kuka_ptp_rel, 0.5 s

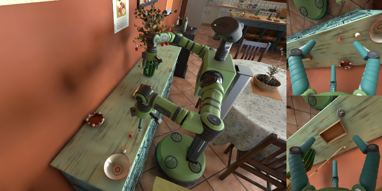R joints 104 8 -86 78 -77 99 -109, 476 23 289, 0 0 -100, 0 100 0, 102. L joints 46 92 -38 105 102 -93 23, 372 442 214, 3 -17 -99, -15 97 -17, 102. Torso joints 819. Camera 238 922 830, 22 -73 -65, -94 -34 7

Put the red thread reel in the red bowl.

R: PTP_REL {A1 -0.13, A2 0.00, A3 0.11, A4 -0.04, A5 -0.13, A6 0.07, A7 -0.03}
L: PTP_REL {A1 24.32, A2 -8.91, A3 -28.87, A4 -4.48, A5 -6.99, A6 1.94, A7 -1.23}
